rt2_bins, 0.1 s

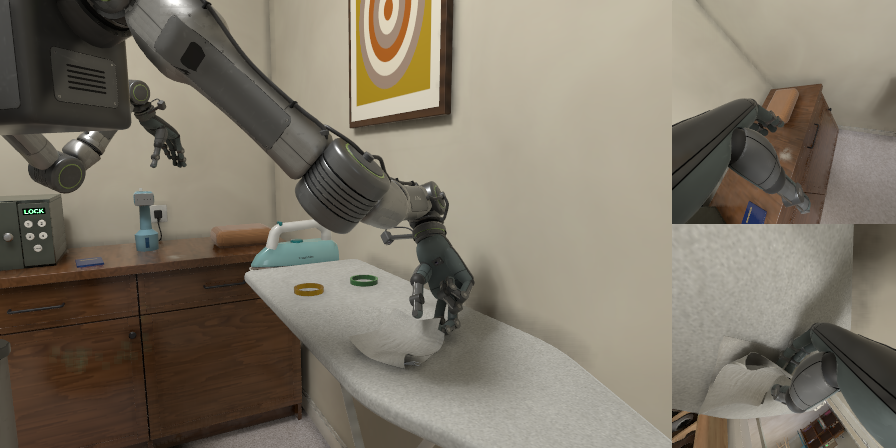R 275 -672 922, -90 7 -44, 32 -58 -75, 25, tips 18 34 147, 29 77 149, 7 78 149, -12 49 74, -25 46 69. L 729 265 1195, 0 0 -100, -100 0 0, 114, tips 18 13 147, 25 -124 148, 5 -124 149, -15 -125 145, -33 -123 122. Camera -483 -795 1205, 92 35 -15, 35 -93 -1

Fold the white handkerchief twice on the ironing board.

0 129 128 129 129 126 128 196 128 128 128 128 128 128 128 128 128 128 128 128 128 128 129 128 128 128 128 128 128 0 128 128 128 128 128 128 128 128 128 128 128 128 128 128 128
